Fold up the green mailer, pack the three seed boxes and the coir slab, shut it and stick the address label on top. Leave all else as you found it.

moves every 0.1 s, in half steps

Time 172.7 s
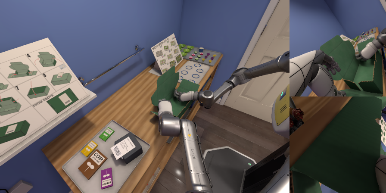C543 R551677443458526587410503456000t516537633i523550633m506550635r489547629e668647452 L520646371502590544502544410053t513484634i525414635m506414635r489414631e536605242

Rt503535483 L479502480513508499500e486430487
Rt503535483 L475502477512508500500e483422494
Rt503535483 L473502476512506500500
Rt503535483 L472500475514508501500
Rt503535483 L473498472517512502500
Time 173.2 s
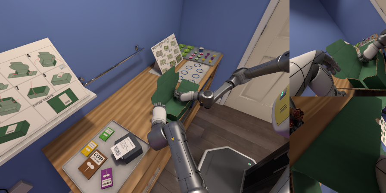C543 R551677443458526587410503456000t516537633i523550633m506550634r489547629e668647452 L514646366504584553496554416053t513484634i525414635m506414635r489414631e535594238

Rt503535483 L472500467521514500500
Rt503535483 L470500467521514500500
Rt503535483 L480502477513510499500
Rt503535483
Rt503535483
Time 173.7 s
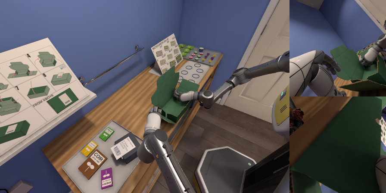C543 R551677443458526587410503456000t516537633i523550633m506550634r489547629e668647452 L508646360509576564489565425053t513484634i525414635m506414635r489414631e544613237

Rt503535483
Rt503535483 L503498501
Rt503535483
Rt503535483
Rt503535483 L504498502
Rt503535483
Rt503535483
Rt503535483 L501498502
Rt503535483
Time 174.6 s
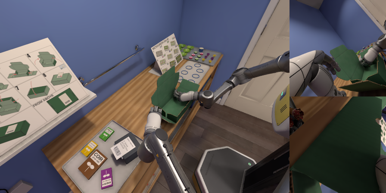C543 R551677443458526587410503456000t516537633i523550633m506550634r489547629e668647452 L508646360510577564489564424053t513484634i525414635m506414635r489414631e543612237

Rt503535483 L502512503503500501500e500510504
Rt503535483 L507544508506502503500
Rt503535483 L507574512512504505500
Rt503535483 L506586515515504505500
Rt503535483 L507588517515504505500e535588542
